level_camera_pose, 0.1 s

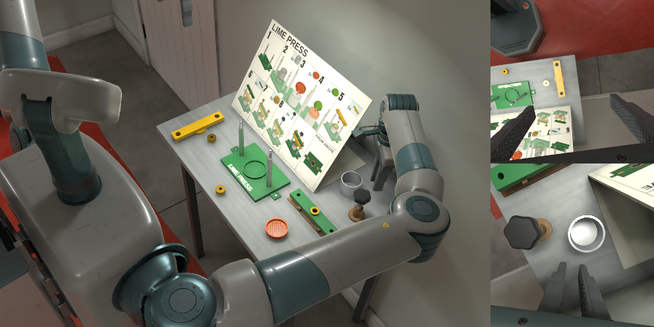R 339 1026 820, 0 100 0, -1 0 100, 21. L -186 692 1121, 0 100 0, -56 0 83, 128. Base. Camera 1078, -1 76 65, 100 1 0
R585756455500600500499500600021 L453673530500600500444500583128 B500500500

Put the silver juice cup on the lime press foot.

R582751456500600500531500595034
